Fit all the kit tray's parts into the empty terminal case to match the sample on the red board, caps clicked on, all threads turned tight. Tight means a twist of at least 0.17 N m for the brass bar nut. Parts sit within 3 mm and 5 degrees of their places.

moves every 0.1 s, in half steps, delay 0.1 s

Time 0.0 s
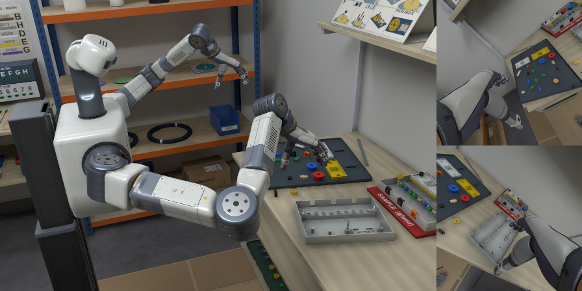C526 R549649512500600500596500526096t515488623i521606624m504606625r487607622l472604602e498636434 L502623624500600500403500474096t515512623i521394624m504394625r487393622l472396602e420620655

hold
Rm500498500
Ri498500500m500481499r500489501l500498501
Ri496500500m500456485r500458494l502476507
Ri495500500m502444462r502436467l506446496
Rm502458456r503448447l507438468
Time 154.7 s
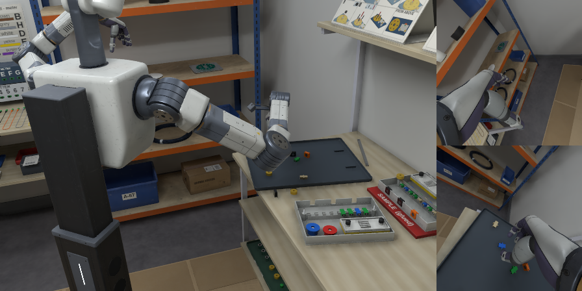C526 R539681628500600500499500600022t515521624i515572625m507544574r490540566l479539560e526643525 L390590675500600500458500409096t515512623i521394624m504394625r487393622l472396602e313587632

R465546580
R479562546
R493564518
R500550504
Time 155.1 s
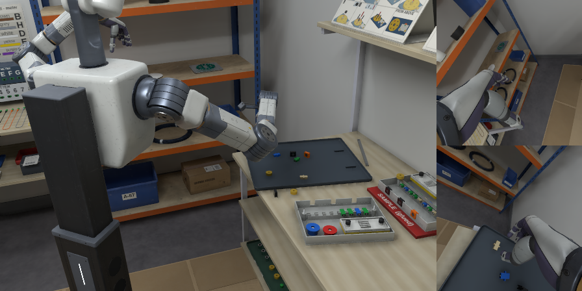C526 R532688645499600499498501600022t515521624i515572625m507544574r490540566l479539560e519645542 L390590676500600500458500409096t515512623i521394624m504394625r487393622l472396602e313587632

R502528499
hold
hold
hold
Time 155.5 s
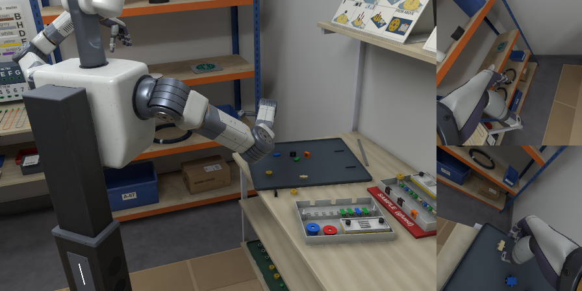C526 R532695646500600499498501600022t515521624i515572625m507544574r490540566l479539560e517647543 L390590675500600500458500409096t515512623i521394624m504394625r487393622l472396602e313587632

R501502497
R500512496
R499524492502498499500
R499532494
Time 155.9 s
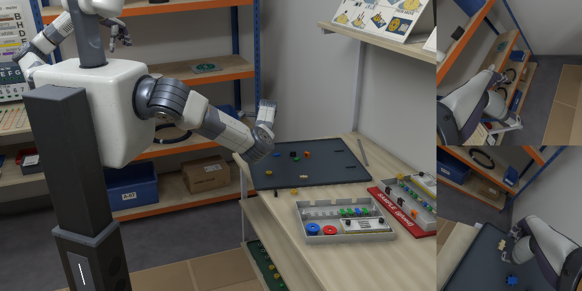C526 R532697645500600500498500600022t515521624i515572625m507544574r490540566l479539560e517648542 L390590675500600500458500409096t515512623i521394624m504394625r487393622l472396602e313587632

R500530496
R500520500
R498514501
hold
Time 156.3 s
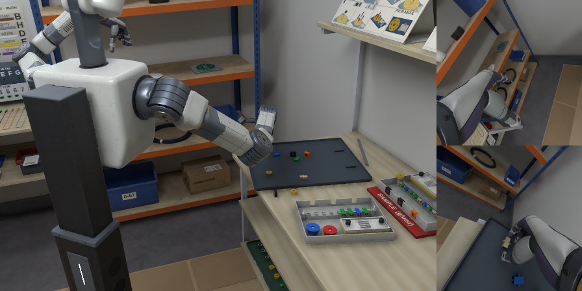C526 R532701645500600500498500600022t515521624i515572625m507544574r490540566l479539560e516649541 L390590675500600500458500409096t515512623i521394624m504394625r487393622l472396602e313587632

Rt501502500
Rt501506499i500496499m500500499r500500499l500500499
Rt502511499i501491499m500500497r500500497l501500497
Rt502513497i501489498
Rt501511498i501491499m500500497r500500497l501501497
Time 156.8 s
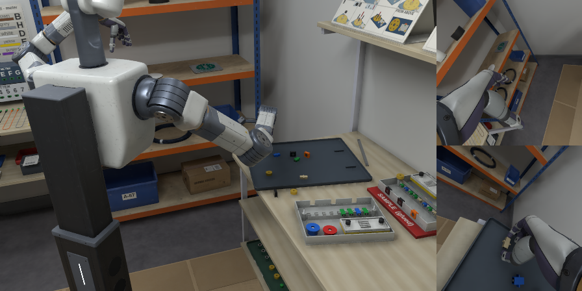C526 R532701645500600500498500600015t515526624i516567624m507544572r490540564l479539558e516649542 L390590675500600500458500409096t515512623i521394624m504394625r487393622l472396602e313587632

Rt501513497i501489497m500500497r500500497l501500498
R502492499m500500497l500500498
R502472499t501514497i501488497m500500497r500500497l500500498
R503440497t501514497i502487497m500500497l500500498
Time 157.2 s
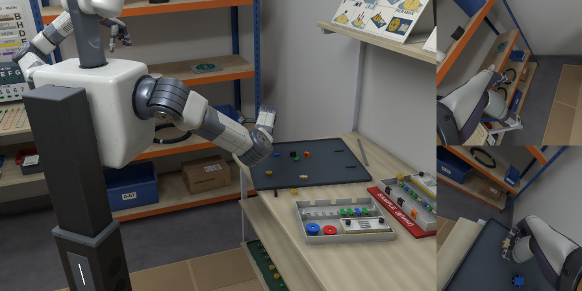C526 R532701645500600500497500600012t515528624i516566624m507544569r490540561l479539555e516649541 L390590675500600500458500409096t515512623i521394624m504394625r487393622l472396602e313587632

R503414492m500500497r500501497l500501498
R512408467
R526422430t501514496i501486496m500500497r500501498l500501498
R540452396
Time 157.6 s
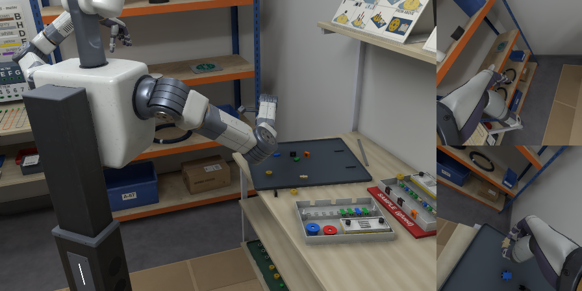C526 R533687643500600501498499600012t515528624i516566625m507544565r490541558l479540553e520646538 L390590675500600500458500409096t515512623i521394624m504394625r487393622l472396602e313587632

R548474379m500501498r499501498l500501499
R548492375
R548498375498502501500
R546500375
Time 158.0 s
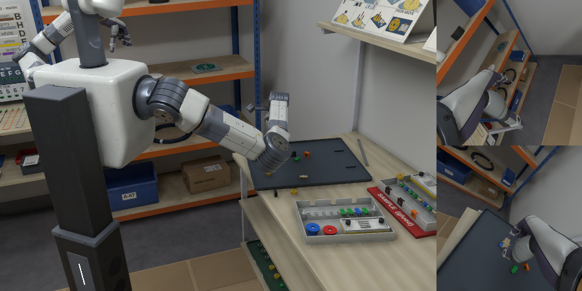C526 R542680618501600501498499600012t515528624i515566625m507545563r490542556l478541551e529641511 L390590675500600500458500409096t515512623i521394624m504394625r487393622l472396602e313587632

R549500372
R548502375
R547502377
R543500388e511404404
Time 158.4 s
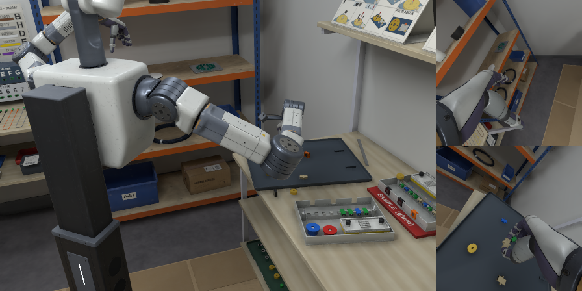C526 R550680596501600500499500600012t515528624i515566625m507545563r490542556l478541551e531633493 L390590675500600500458500409096t515512623i521394624m504394625r487393622l472396602e313587632

R538500405e507408425
R530498419e492452440
R530502419e468512442
R537502399e450544435
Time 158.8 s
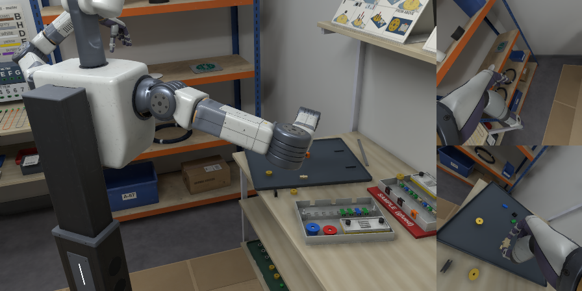C526 R557680576501600501498499600012t515528624i515566625m507545563r490542556l478541551e532617477 L390590675500600500458500409096t515512623i521394624m504394625r487393622l472396602e313587632

R546502380e442544431
R549500372500500500500e443536438
R549502372e447530449
R548502375e453522457
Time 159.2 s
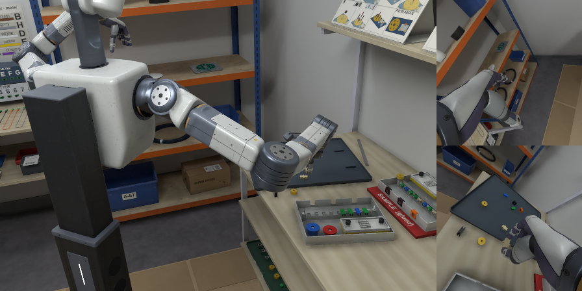C526 R566680551501600501499499600012t515528624i515566625m507545563r490542556l478541551e519627461 L390590675500600500458500409096t515512623i521394624m504394625r487393622l472396602e313587632

R547504377
R547512377
R543524388
R533546416
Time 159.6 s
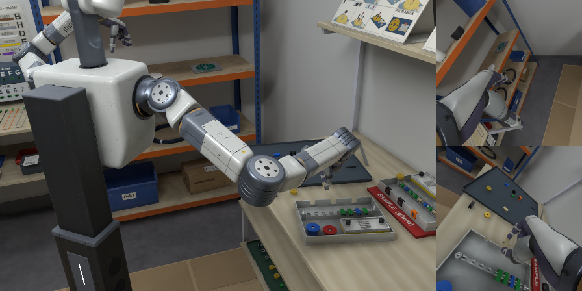C526 R574681530501600501499499600012t515528624i515566625m507545563r490542556l478541551e513629457 L390590675500600500458500409096t515512623i521394624m504394625r487393622l472396602e313587632

R521562447
R508560479t500514496i503485495r500501500
R502546495
R501524502
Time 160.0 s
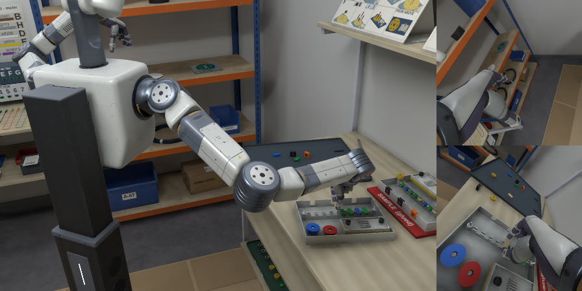C526 R579691518500600501499499600012t515528624i515566625m507545563r490542556l478541551e511633457 L390590675500600500458500409096t515512623i521394624m504394625r487393622l472396602e313587632

R500510500500502500500
Re500494496
hold
hold
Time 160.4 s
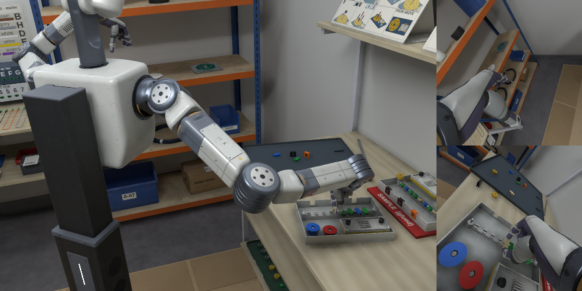C526 R579694518500600501499499600012t514528624i516565624m507545563r490543556l478541551e511634458 L390590675500600500458500409096t515512623i521394624m504394625r487393622l472396602e313587632

hold
R499500503500504500500
R498500505501512502500
R498502505501512502500
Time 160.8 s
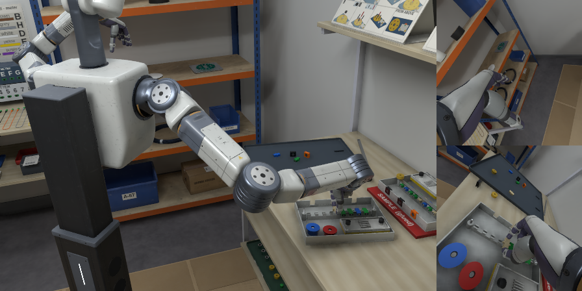C526 R579694518500600501501499600012t513528624i516565624m507545563r490543556l478541551e511633457 L390590675500600500458500409096t515512623i521394624m504394625r487393622l472396602e313587632

R499504503t503514496i502486496
R498506501
R500506500
R500506500
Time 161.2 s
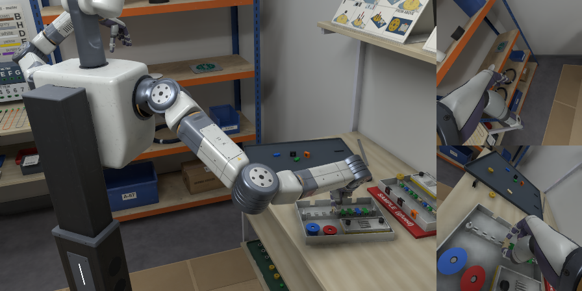C526 R578695519500600501505499600012t514528624i517565625m507545563r490543556l478541551e510634457 L390590675500600500458500409096t515512623i521394624m504394625r487393622l472396602e313587632

R500504500
R500506500
R500510500
R500512500
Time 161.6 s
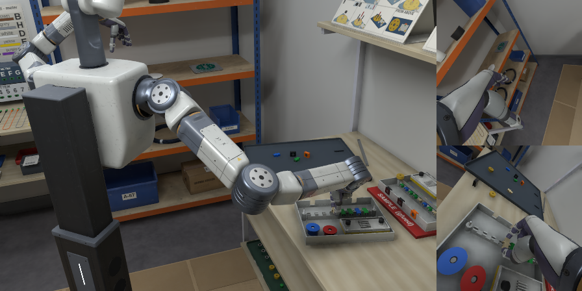C526 R578696519500600501505499600012t515528624i517565625m507545563r490543556l478541551e510634457 L390590675500600500458500409096t515512623i521394624m504394625r487393622l472396602e313587632

R500500500
hold
L501500502
hold
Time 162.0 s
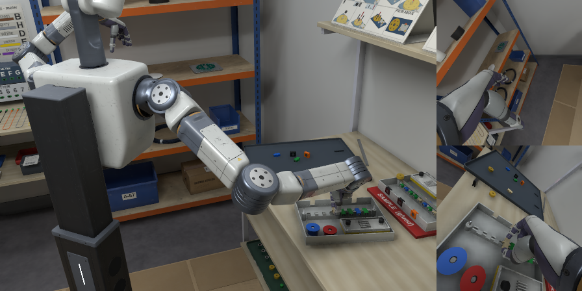C526 R579696519500600501505499600012t514528624i517565625m507545563r490543556l478541551e510635457 L390590675500600500458500409096t515512623i521394624m504394625r487393622l472396602e313587632

hold
hold
hold
R499504498499500498500
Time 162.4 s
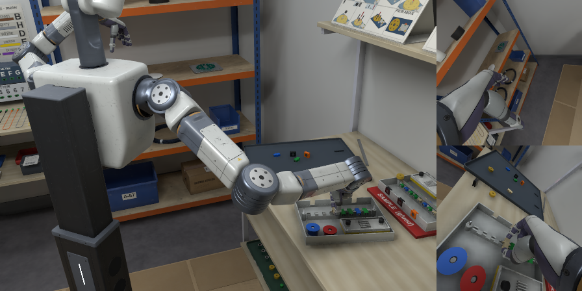C526 R579695519500600501505499600012t514528624i517565625m507545563r490543556l478541551e510635457 L390590676500600500458500409096t515512623i521394624m504394625r487393622l472396602e313587632

R499506498
R497508499499500498500t503515496i501487496
R499508498
R500506500
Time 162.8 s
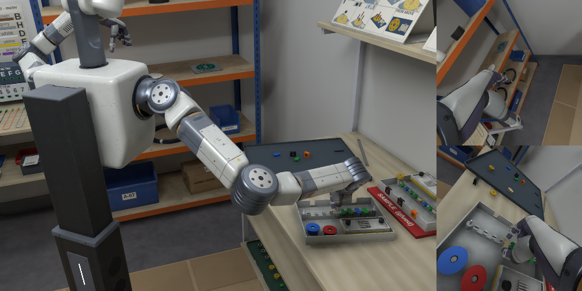C526 R578697518501600501505499600012t515528624i516565625m507545563r490543556l478541551e509635457 L390590676500600500458500409096t515512623i521394624m504394625r487393622l472396602e313587632

R500506500
hold
hold
hold
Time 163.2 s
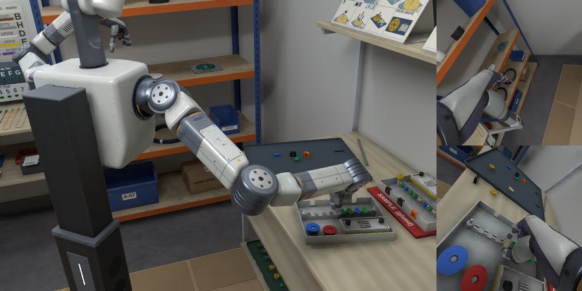C526 R578697518501600501505499600012t515528624i516566625m507545563r490543556l478541551e509635457 L390590676500600500458500409096t515512623i521394624m504394625r487393622l472396602e313587632

hold
hold
R497502499
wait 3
R497500499t502507498i501493498
R497498499t501500500i500499500
Rt500498500i500502500
R500492500t500496500i500504500
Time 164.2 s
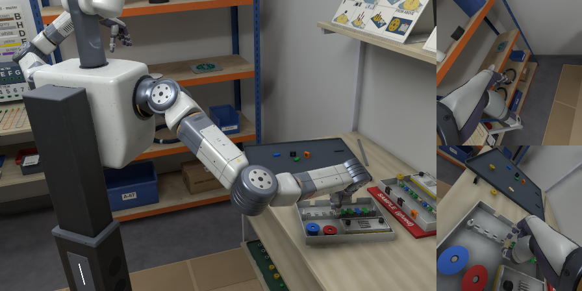C526 R578697518501600501505499600013t514528624i516567625m507545563r490543556l478541551e509635457 L390590676500600500458500409096t515512623i521394624m504394625r487393622l472396602e313587632

R500474500t500495500i500504500
R500450504500502500500
R495432519500508500500t501496500i500502500m500499505r500499502l500499502
R489424544500514500500i500502500m500498507r500498506l501498506
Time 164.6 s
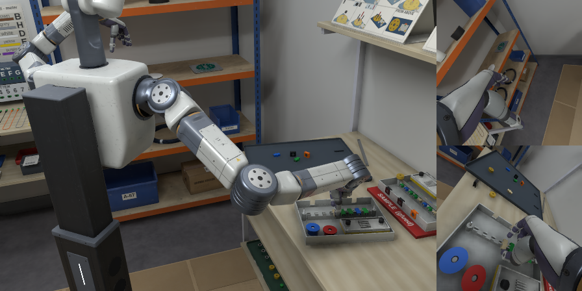C526 R578693518501600501506499600020t514523624i515571625m507545563r490543556l478541551e509634456 L390590676500600500458500409096t515512623i521394624m504394625r487393622l472396602e313587632

R478440579500522500500m500498508r500499504e510476493
R470464611500528500500t500499501i500502501m499500506l500499502
R463486627500534500500m499501505r500500502l500500502
R462494634500538500500
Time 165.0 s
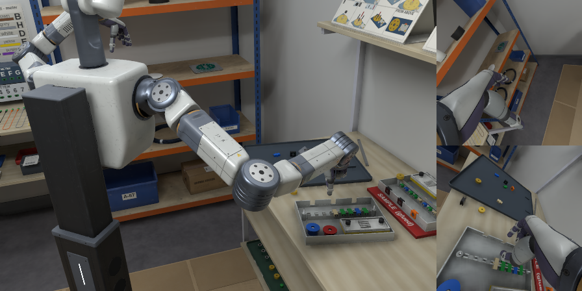C526 R574681532501600500519500598023t515520624i515573625m507542571r490541561l479539557e511629455 L390590675500600500458500409096t515512623i521394624m504394625r487393622l472396602e313587632

R461498632502540499500l501499502
R461500630502542499500r500500502l500500502
R464500618503540501500r500500502
R469500605503536501500r500500502l500500501
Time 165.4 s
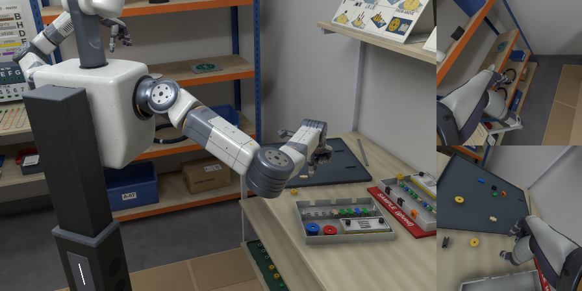C526 R566681561501600500547500588024t515520625i516574626m506543574r490541564l478539559e523624466 L390590675500600500458500409096t515512623i521394624m504394625r487393622l472396602e313587632

R473500594500534500500e536514574
R476500591500534500500r500499501e520550581
R474500592502532499500e494594592
R472502597502534499500e481606608
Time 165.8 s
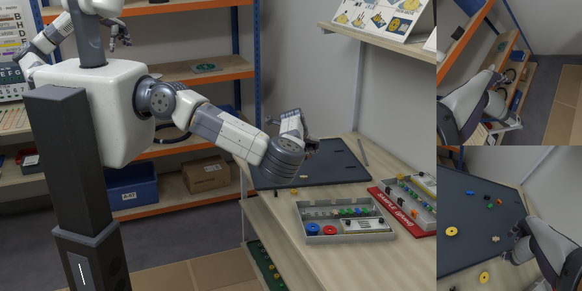C526 R562681577501600499564500577024t515520625i516574626m506543574r490541565l478539559e528628477 L390590675500600500458500409096t515512623i521394624m504394625r487393622l472396602e313587632

R466500613500536500500e475600635
R463500625500540500500
R459500633500540500500
R460504635500538500500
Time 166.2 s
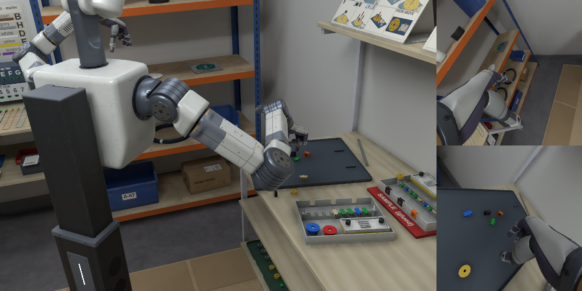C526 R555681602500600500583500556024t515520625i516574626m506543574r490540566l478539559e523650511 L390590675500600500458500409096t515512623i521394624m504394625r487393622l472396602e313587632

R461510630500534500500
R466526617500530500500
R474550585499524498500
R486566548499518498500
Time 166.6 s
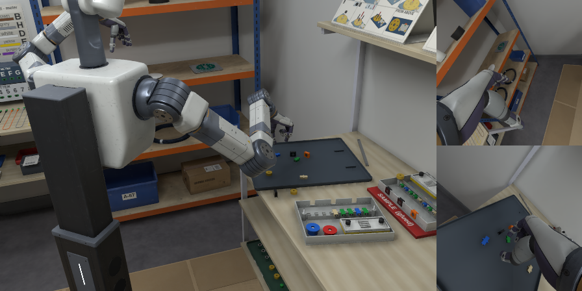C526 R548684626499600500593501536024t515520625i516574626m506543574r490540566l478539559e513653538 L390590676500600500458500409096t515512623i521394624m504394625r487393622l472396602e313587632

R495564518500510500500
R499548503502506499500
R501526497
hold
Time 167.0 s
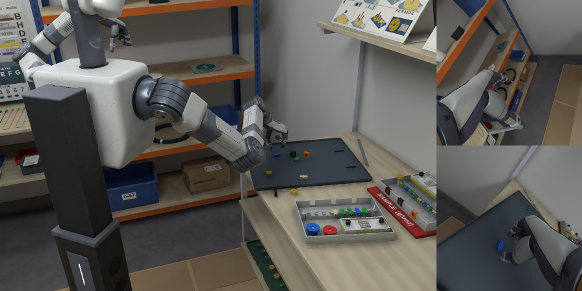C526 R547694631500600499595500530024t515520625i516574626m506543574r490540566l478539559e510655541 L390590676500600500458500409096t515512623i521394624m504394625r487393622l472396602e313587632

hold
hold
R500512500
R500524500501500502500
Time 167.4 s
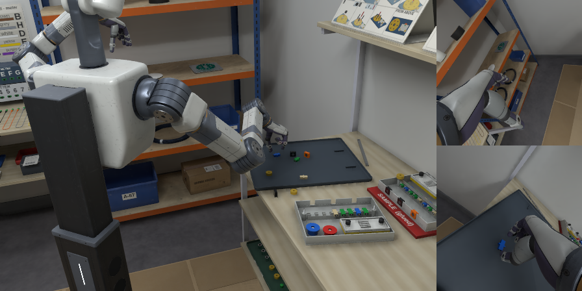C526 R547695630500600500596500529024t515520625i516574626m506543574r490540566l478539559e510656541 L390590676500600500458500409096t515512623i521394624m504394625r487393622l472396602e313587632

R498532501
R498528501
R498520501
R500514500
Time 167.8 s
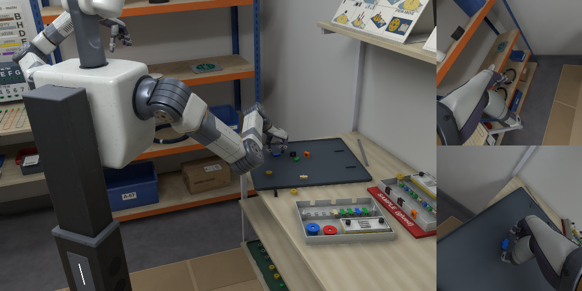C526 R547700631499600500596500529024t515520625i516574626m506543574r490540566l478539559e508657541 L390590676500600500458500409096t515512623i521394624m504394625r487393622l472396602e313587632

hold
hold
hold
Rt500506500i499494500
hold
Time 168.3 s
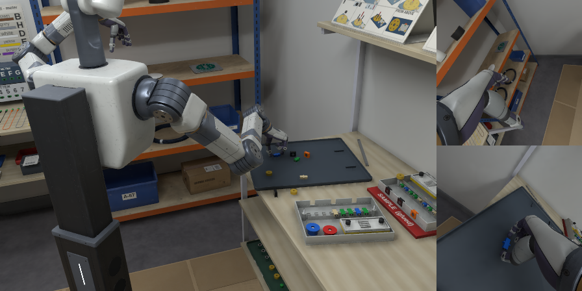C526 R547701631500600500596500529024t515520625i515574626m506543574r490540566l478539559e508657541 L390590675500600500458500409096t515512623i521394624m504394625r487393622l472396602e313587632

Rt500506500i500493500
Rt500505499i500492499
Ri501493499
Rt501510498i502488497m500500498r500501498l501501498
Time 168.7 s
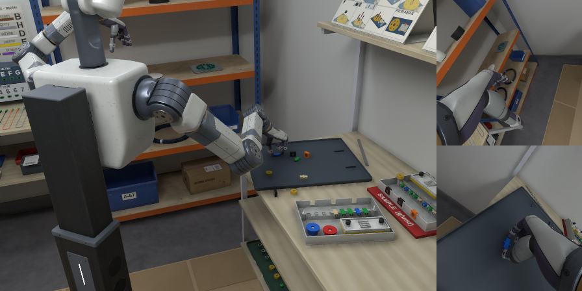C526 R547701631500600501596500529015t515526625i515569626m506543574r490540566l478539559e508657541 L390590675500600500458500409096t515512623i521394624m504394625r487393622l472396602e313587632

Rt501515496i502483495m500500497r500500497
Rt501516496i502483495l501501497
R499500498m500500497r500500497
R499480498m500500497r500500497l500500498
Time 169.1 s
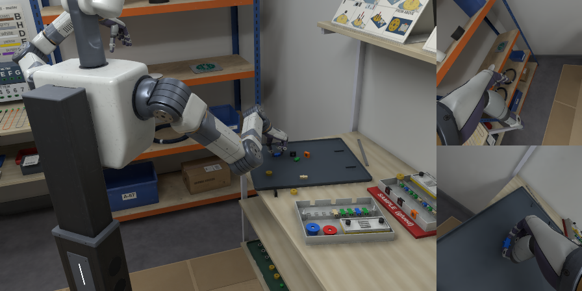C526 R547701631500600500596500529011t515529624i515566625m506544571r490540563l479540557e508657541 L390590675500600500458500409096t515512623i521394624m504394625r487393622l472396602e313587632

R501454497500498500500t502516495m500500497l500500498e517486495
R503422492500492500500m500500497r500500497l500500498
R506406478500484500500
R515414439500476500500m500500497r500501497l500501498
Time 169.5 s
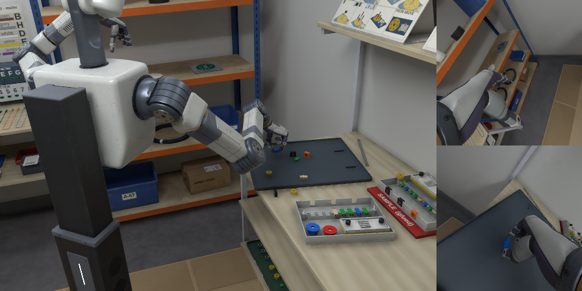C526 R547691629500600500595500533011t515529624i515566625m506544567r490540560l479540554e513654538 L390590676500600500458500409096t515512623i521394624m504394625r487393622l472396602e313587632

R524440400500470500500
R532470373499464503500m500500497r500501498l500501498
R535486365499460503500
R534496361499458503500e545444326
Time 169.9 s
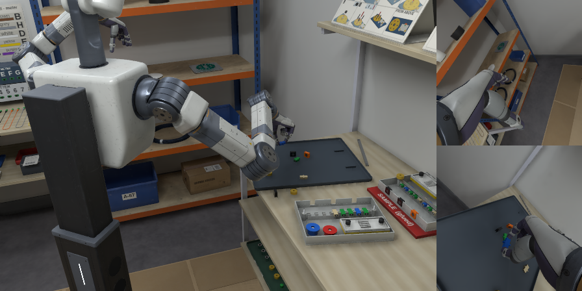C526 R551680610500600500586500552011t515529624i515566625m506544564r490541557l478541552e522651512 L390590676500600500458500409096t515512623i521394624m504394625r487393622l472396602e313587632

R531500365501458502500m500501499r500501499l500501499
R530500374501458502500
R528500383501460502500e506418367
R526498389501460502500e472464390
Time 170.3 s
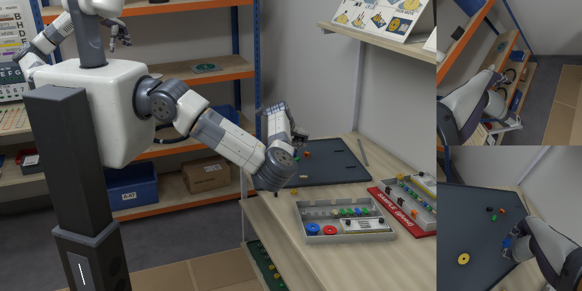C526 R556680587499600500570500571012t515529624i515566625m506544563r490542556l478542551e527639487 L390590676500600500458500409096t515512623i521394624m504394625r487393622l472396602e313587632

R527500381500458500500e450492400
R532502373500456500500e444494406
R535500365500456500500e446488416
R534500363500456500500e448492431
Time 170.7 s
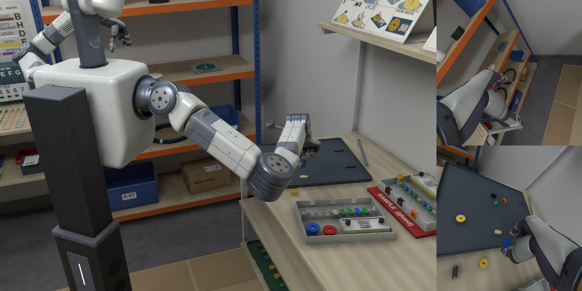C526 R561680565499600500547500588012t515529624i515566625m506545563r490542556l478542551e519634467 L390590676500600500458500409096t515512623i521394624m504394625r487393622l472396602e313587632

R533500364500458500500e451500447
R533504366500460500500
R532512368498462501500
R527528381498468501500
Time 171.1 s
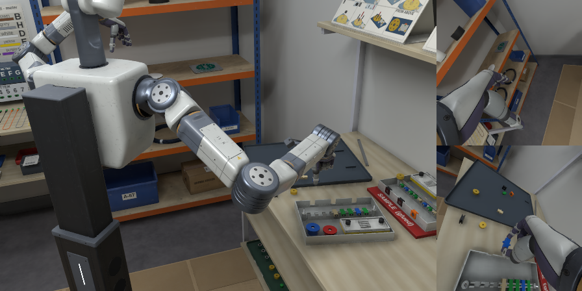C526 R569680534499600501518499598012t516529624i515566625m506545563r490542556l478542551e507633454 L390590675500600500458500409096t515512623i521394624m504394625r487393622l472396602e313587632

R521550412498474501500
R514562446498482501500
R506558478498488501500
R499544494
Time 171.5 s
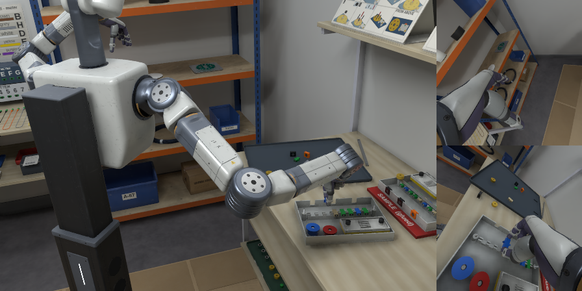C526 R572690518499600501502499600012t515529624i515566625m506545563r490542556l478542551e506636455 L390590675500600500458500409096t515512623i521394624m504394625r487393622l472396602e313587632

R500522500
Rt500515495r499501500
hold
hold
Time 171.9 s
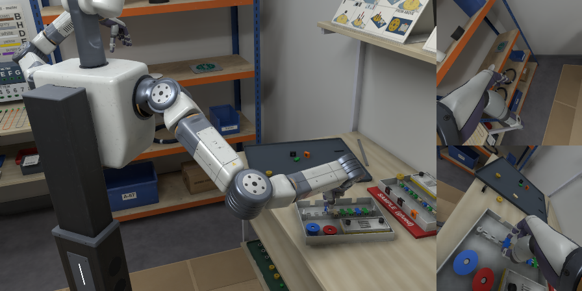C526 R572694518499600500500500600012t515529624i515566625m506545563r490542556l478542551e506637455 L390590676500600500458500409096t515512623i521394624m504394625r487393622l472396602e313587632

hold
R498502501499498498500
R497504499
R497506499
